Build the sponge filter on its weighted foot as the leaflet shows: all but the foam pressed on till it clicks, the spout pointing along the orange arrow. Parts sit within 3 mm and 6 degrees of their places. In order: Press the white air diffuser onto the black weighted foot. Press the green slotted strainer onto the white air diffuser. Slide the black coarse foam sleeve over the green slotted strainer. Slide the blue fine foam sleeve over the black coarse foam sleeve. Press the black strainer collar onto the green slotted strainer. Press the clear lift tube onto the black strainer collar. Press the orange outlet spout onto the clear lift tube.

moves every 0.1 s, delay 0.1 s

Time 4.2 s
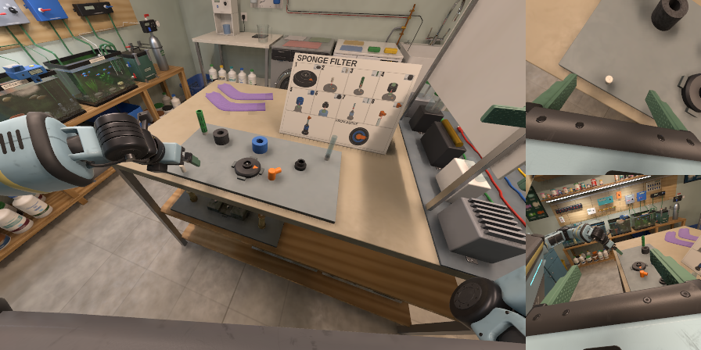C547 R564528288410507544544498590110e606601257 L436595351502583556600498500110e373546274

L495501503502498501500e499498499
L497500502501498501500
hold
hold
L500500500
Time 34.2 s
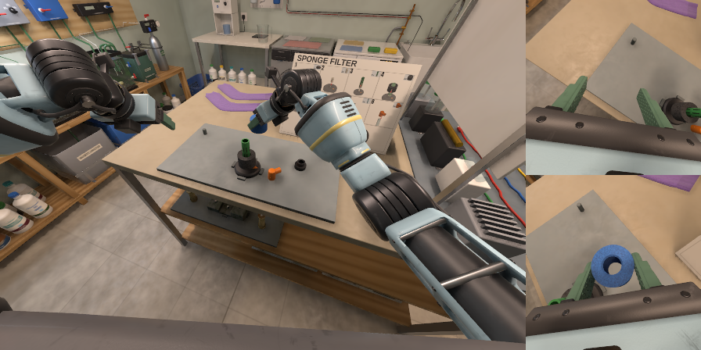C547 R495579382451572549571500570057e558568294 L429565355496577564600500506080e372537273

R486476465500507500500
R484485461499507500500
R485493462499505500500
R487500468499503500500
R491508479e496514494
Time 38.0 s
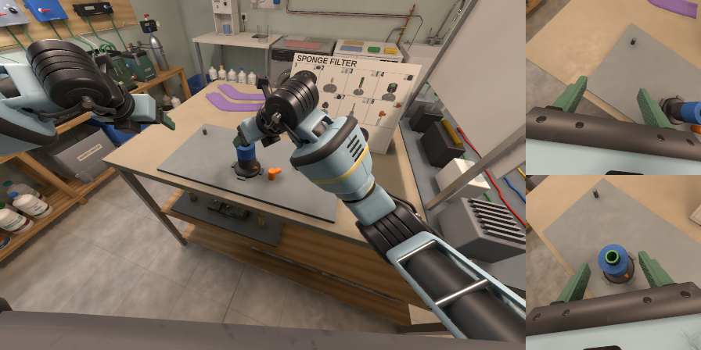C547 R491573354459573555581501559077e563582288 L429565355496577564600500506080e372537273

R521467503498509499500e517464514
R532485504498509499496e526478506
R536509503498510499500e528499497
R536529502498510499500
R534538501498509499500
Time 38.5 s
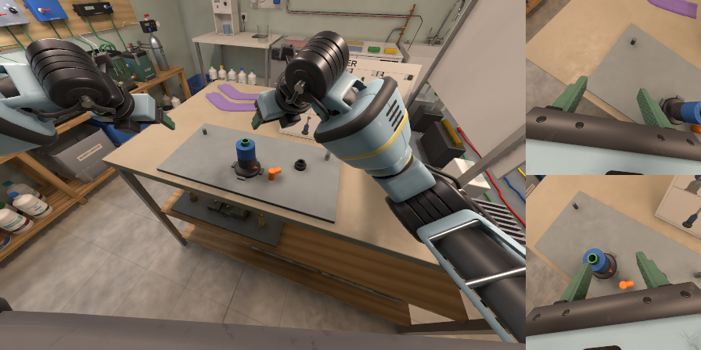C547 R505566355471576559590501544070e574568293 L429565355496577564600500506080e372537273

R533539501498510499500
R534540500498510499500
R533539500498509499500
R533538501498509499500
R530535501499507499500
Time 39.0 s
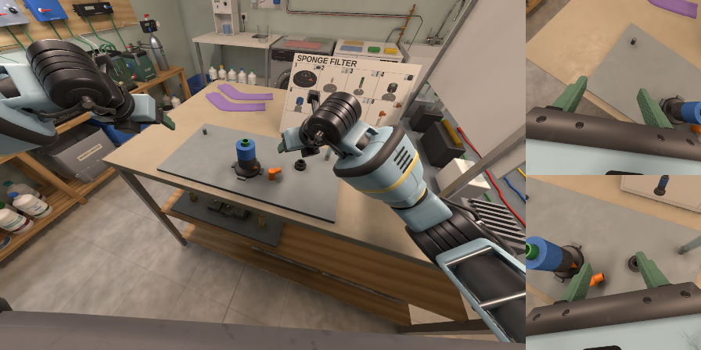C547 R524587355483578560596501527070e587581285 L429565355496577564600500506080e372537273

R523527500499504499500
R516518500
R507509500500501500500
R502503500
hold
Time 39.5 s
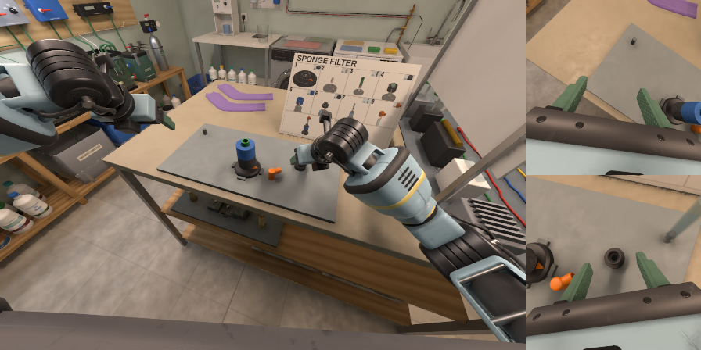C547 R533598355487579560598500521070e594587278 L429565355496577564600500506080e372537273

hold
R499505504500500500493
R498511509500500500485
R497515511
R498516510
R499514507
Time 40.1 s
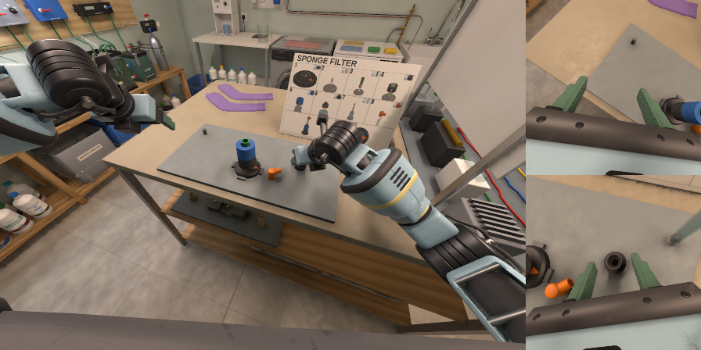C547 R532602358487579560598500521055e593588278 L429565355496577564600500506080e372537273

R499511504
R499506502
hold
R500500500
R501500500500500501460
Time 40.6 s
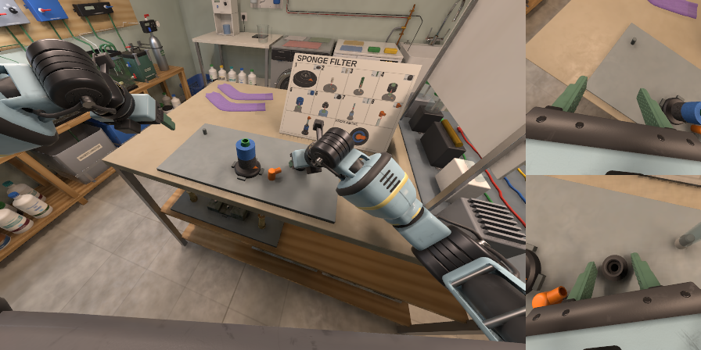C547 R532607361487579560598500521055e592589278 L429565355496577564600500506080e372537273

R501500500500500501460
R500500500500500500460
R500500500500500499490
R500500500500500500490
R500500500500500500490
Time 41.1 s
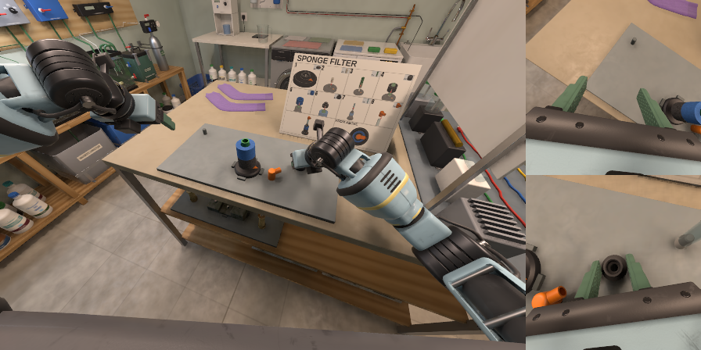C547 R532607361487579560598501521039e592589278 L429566355496577564600500506080e372537273

hold
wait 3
R499490500
R497478500
R490466499500499500500
R482460499500498500500
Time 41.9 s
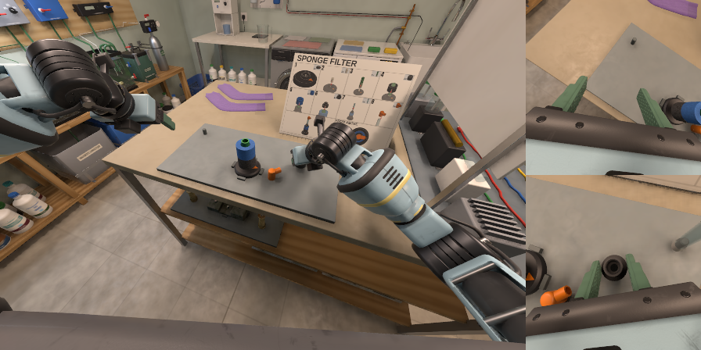C547 R531602361487579560598500521039e591587279 L429565355496577564600500506080e372537273

R472460499500497500500
R462466498499497500500
R456472498500497500500e470478519
R453475498500497500500e472475517
R453478498500496500500e469477514
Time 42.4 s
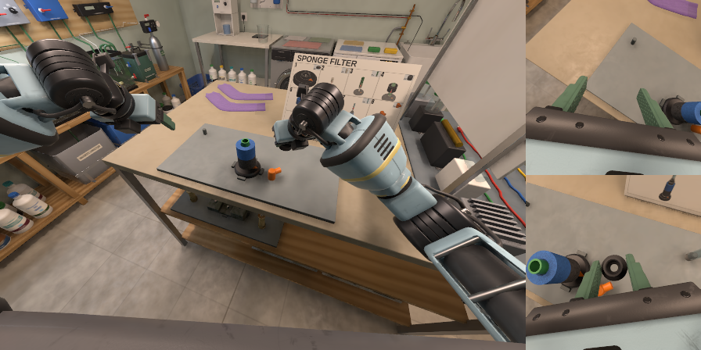C547 R514583360484579559597500526039e579576289 L429565355496577564600500506080e372537273

R453478497500496501500e466479511
R456482497e470476510
R462488498501499500500e476478507
R474499499
R487508500
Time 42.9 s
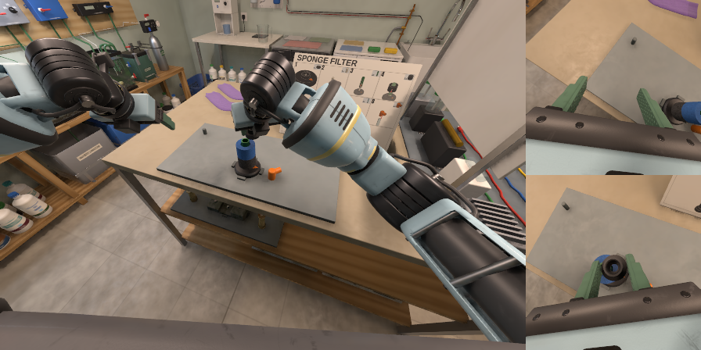C547 R490572358481579558595500530039e563563295 L429565355496577563600500506080e372537273

R496508500
R499503500
hold
hold
R500501500
R500502500
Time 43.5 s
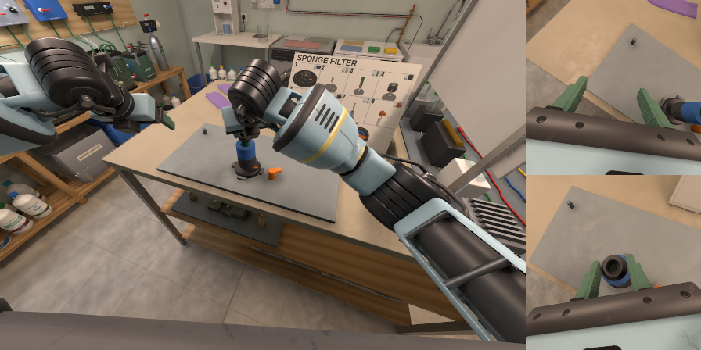C547 R487575358481579559595501531039e560563295 L429565355496577564600500506080e372537273

R499503500
R499504500
R500505500
R501505500
R500505500
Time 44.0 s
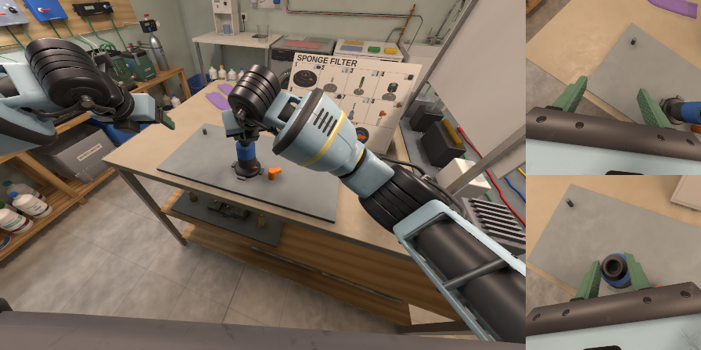C547 R487577358481579558595501531039e560564295 L429565355496577564600500506080e372537273

R500506500
R500506500
R500505500
R500505500
R500506500
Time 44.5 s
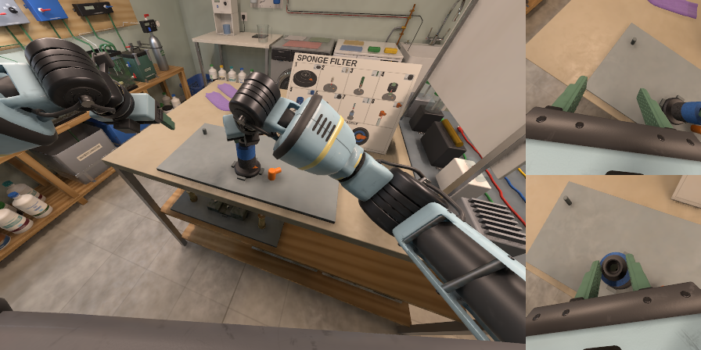C547 R486579358481579559595501531039e561566295 L429565355496577564600500506080e372537273

R500508500
R500510500
R500500500499500500500
hold
hold
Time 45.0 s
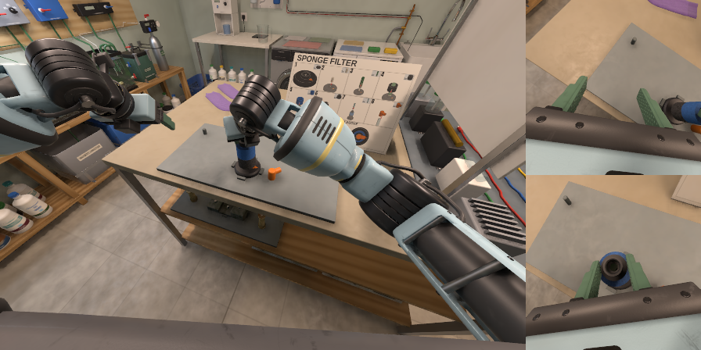C547 R487580358480578559595501531039e561566294 L429565355496577563600500506080e372537273

hold
hold
hold
R500499500500500500523
hold
hold
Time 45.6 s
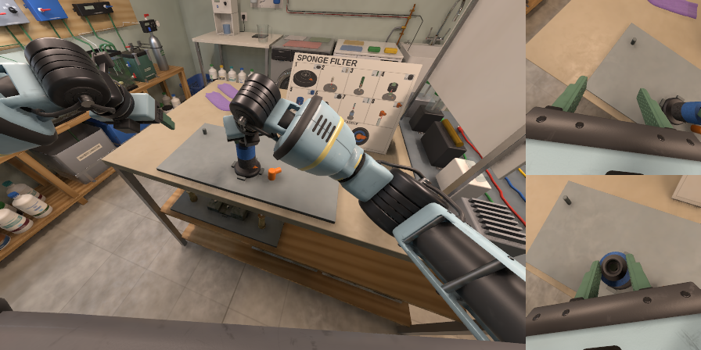C547 R486580358480579559595501531046e561566294 L429565355496577564600500506080e372537273

hold
hold
hold
R504493494
R510486489
R524484489
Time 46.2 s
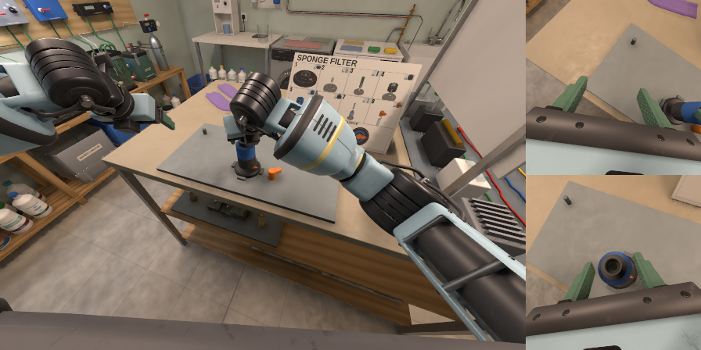C547 R487578357480579559595501531062e562566294 L429565355496577564600500506080e372537273

R537486492499501500495
R547493499499504500500
R550501506500506499492
R551506510500507499500
R550506511500507500495
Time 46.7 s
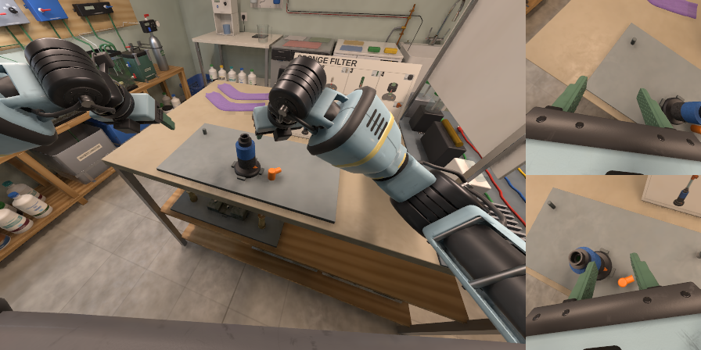C547 R508573355484579559597500526052e578566293 L429565355496577564600500506080e372537273

R550506511500507500500
R551507510500507500500
R551506510501507500500
R550507511501507499500
R549506511500507499500
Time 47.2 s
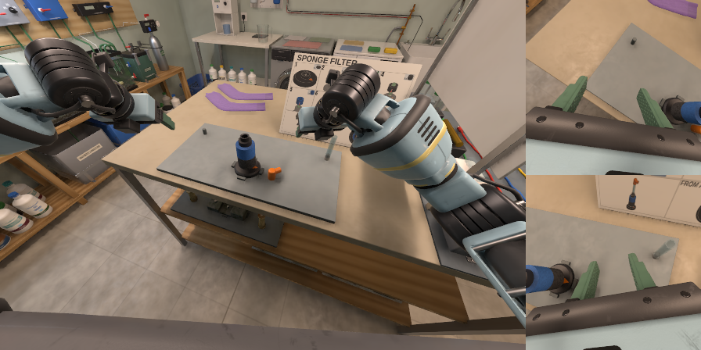C547 R535577361492578562599501513047e595569287 L429565355496577564600500506080e372537273

R546505509500506500500
R536505507500504500500
R524503505
R511501502
hold
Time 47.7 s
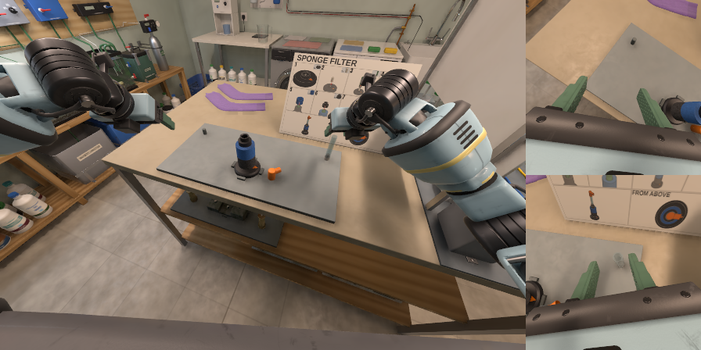C547 R557579366498578562600500504047e606569281 L429565355496577564600500506080e372537273

R500500500
hold
R500502501500500500493
R499509505
R499518508500500500488
R499524510
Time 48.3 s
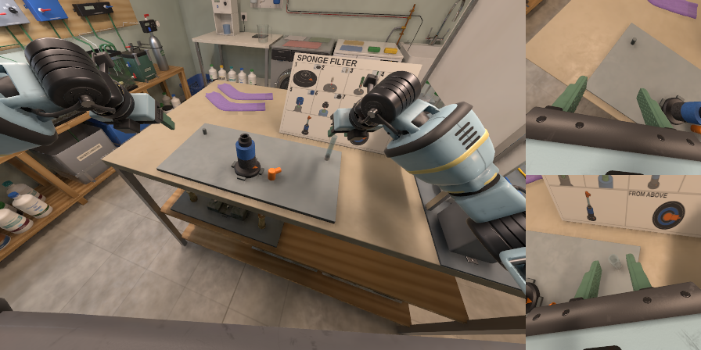C547 R558581367498578562600500504040e606570281 L429565355496577564600500506080e372537273

R500525511
R500520508
R500515505
R500508502
hold
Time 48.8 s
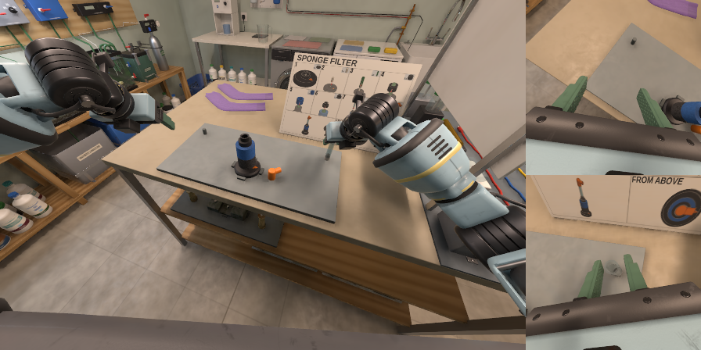C547 R558593371498578562600500504033e604574280 L429565355496577564600500506080e372537273

hold
R500500500500501500466
hold
hold
hold
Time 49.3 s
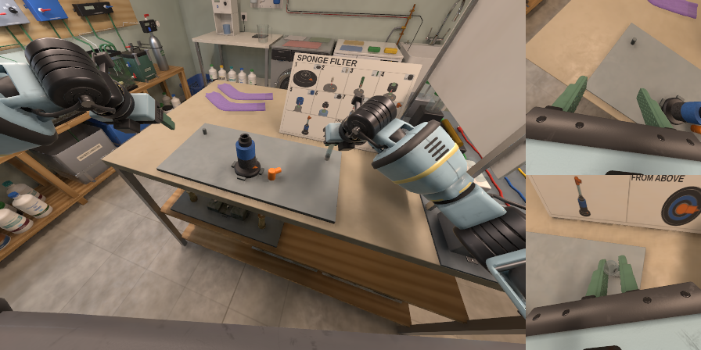C547 R558593371498578562600500503017e604575280 L429565355496577564600500506080e372537273

hold
hold
R500491500
R500481500
R499475500
R495473499500499500500
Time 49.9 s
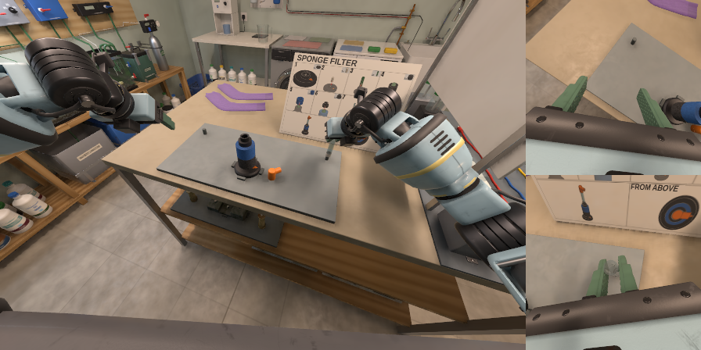C547 R558588372498578562600500503017e604573281 L429565355496577564600500506080e372537273

R483468498500498500500
R471468495500496500500
R460473493500495500500
R454480493500494500500
R452483493500494500500
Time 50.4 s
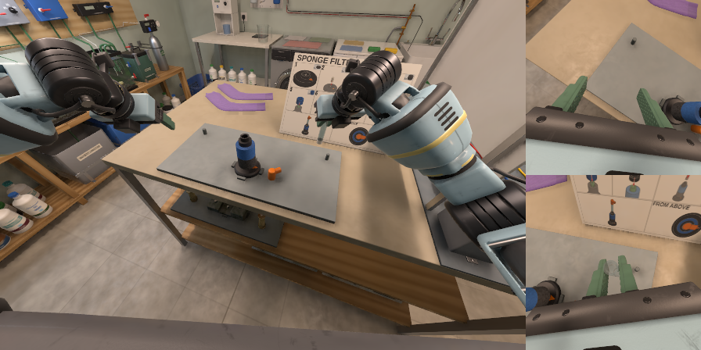C547 R543572369494578562600500510017e597565287 L429565355496577564600500506080e372537273

R453484492499494500500
R452483492499494500500
R452482492500494500500
R451483491500494500500
R452484491500493501500e466489508
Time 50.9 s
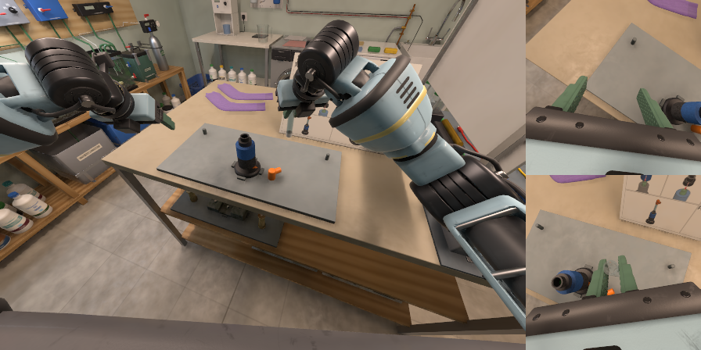C547 R516563365487579560598500521017e581559294 L429565355496577564600500506080e372537273

R452483492500493501500e465488506
R453483492500494500500e464485505
R456487492500496500500
R462494493
R475503496501499500500
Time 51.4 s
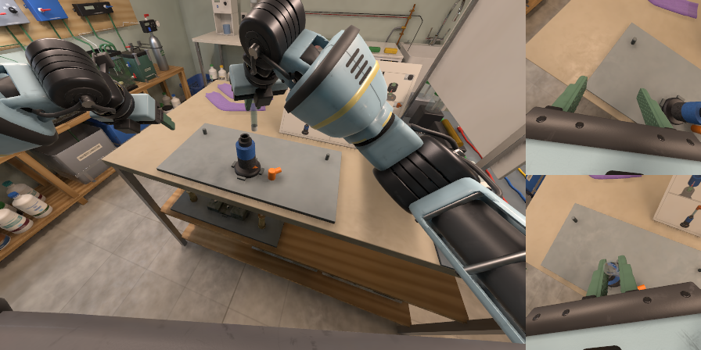C547 R491555360481579558595500531017e562551297 L429565355496577563600500506080e372537273

R488509498
R497508500
hold
R500500500
hold
hold
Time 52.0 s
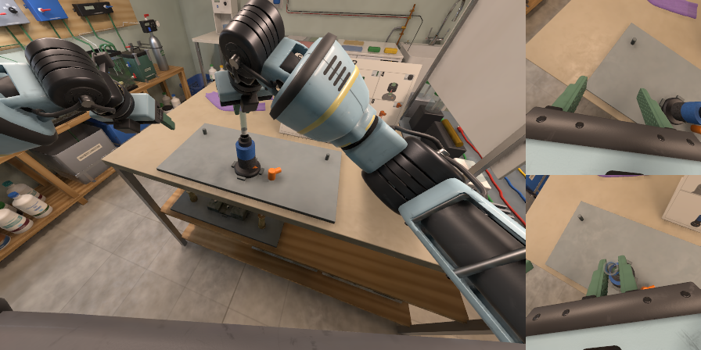C547 R486558359480578559595500532017e557552297 L429565355496577564600500506080e372537273

R500501500
R499503500
R499505500
R500505500
R500505500
R500505500
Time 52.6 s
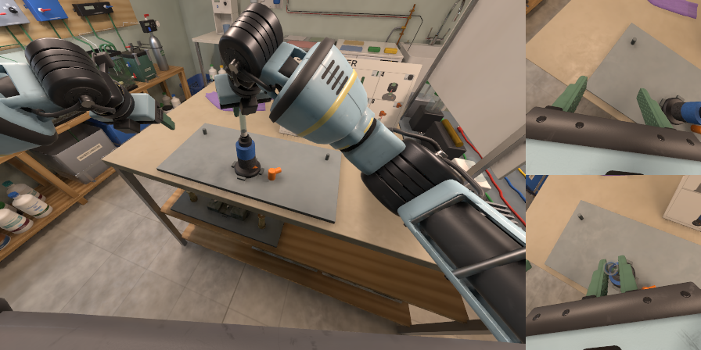C547 R486559359480578559595500532017e558553297 L429565355496577564600500506080e372537273

R500505500
R500506500
R500507500
R500507501
R500505500
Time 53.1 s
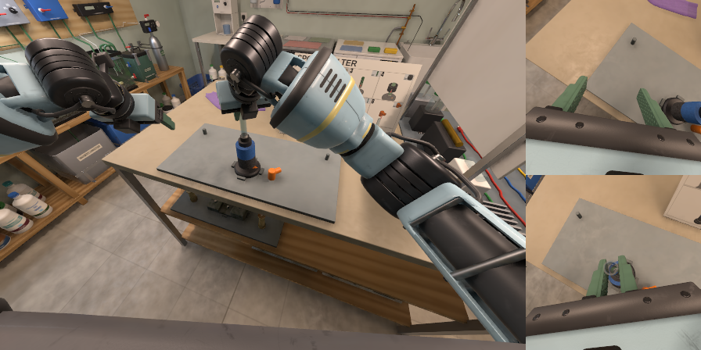C547 R486562359481578559595500531017e558554297 L429565355496577564600500506080e372537273

R500505500
R500506500
R499508500499500500500
R500500501500500500500
R499501501499500500500
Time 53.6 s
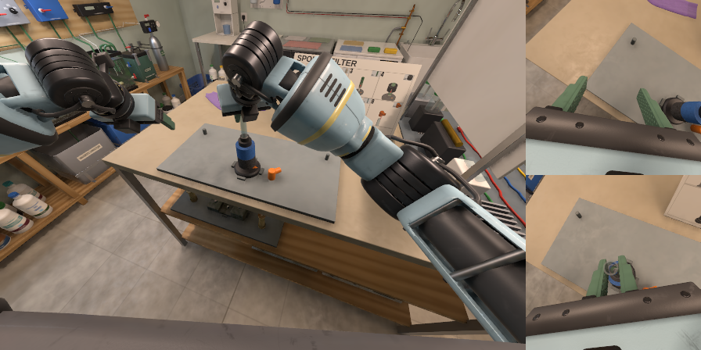C547 R486563359480578559595500531017e558555297 L429565355496577564600500506080e372537273

hold
hold
hold
hold
R500501500500500500523
hold
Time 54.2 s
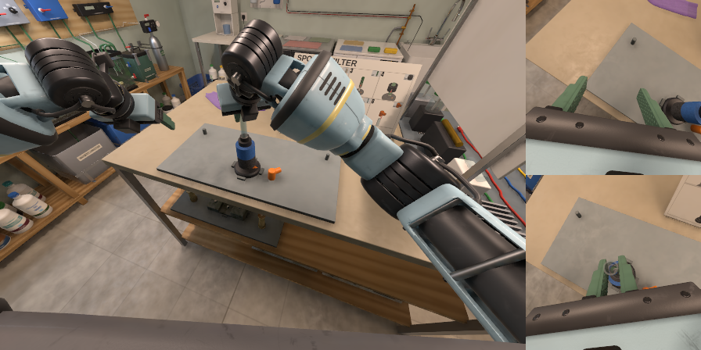C547 R486563359480578559595500531017e558555297 L429565355496577564600500506080e372537273

hold
R499499500
hold
hold
hold
R503500492
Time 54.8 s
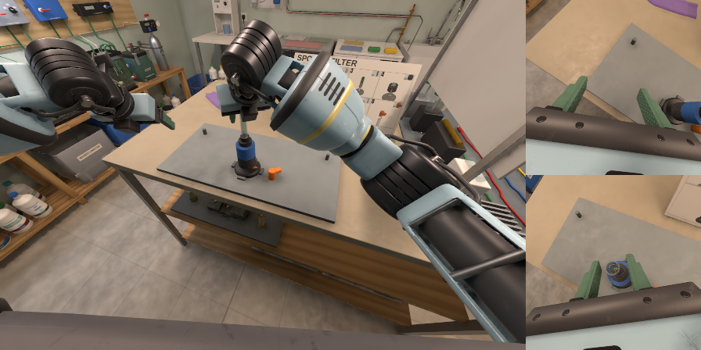C547 R486563359480578559595500531040e558555297 L429565355496577564600500506080e372537273

R507500482
R513501472499499500500e522506499
R519503467499497500511e532503499
R527508470499494499500e538508496
R534513478498492499521
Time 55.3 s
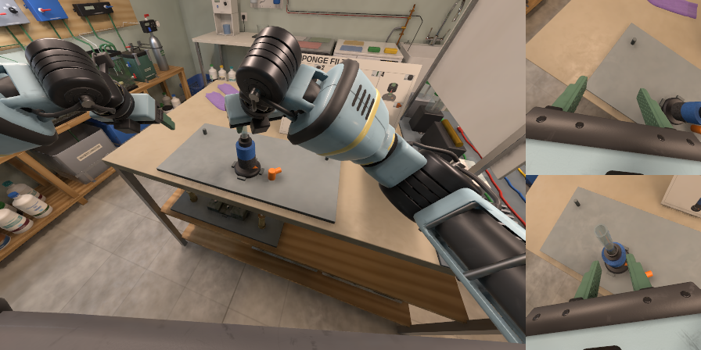C547 R493564347478578558594500534048e567557296 L429565355496577564600500506080e372537273

R536519491498492499500
R534527501498493499511
R525536504499495500500
R516542504
R509544502
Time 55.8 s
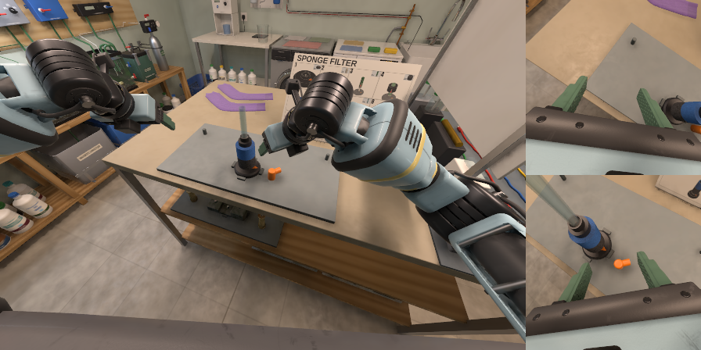C547 R509579344472580554589500545073e587568290 L429565355496577564600500506080e372537273

R503541501
R501532500
R500522500
R500511500
hold
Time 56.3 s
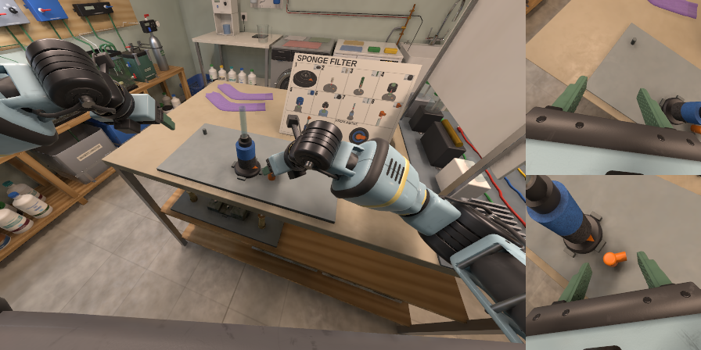C547 R510596344472580554589500545073e592578285 L429565355496577564600500506080e372537273

hold
R498506504500500500492
R496513507500499500485
R496517509
R496518508
